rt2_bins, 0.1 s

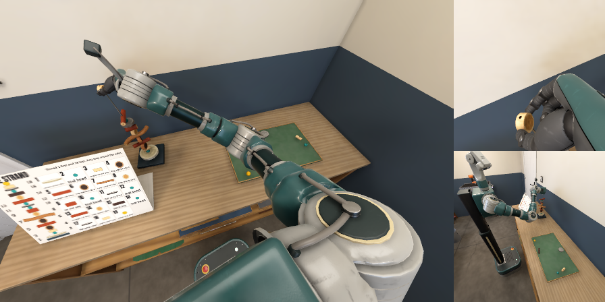R 696 110 404, 45 79 -41, 87 -50 -1, 12, tips 15 28 124, 15 67 125, 7 44 67, -10 42 60, -21 40 55. Base. Head -28 55. Camera 119 -35 687, 51 -27 -82, -46 -89 0

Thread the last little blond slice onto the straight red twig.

0 128 128 127 128 128 128 255 128 128 128 128 128 128 128 128 128 128 128 128 128 128 128 128 128 128 128 128
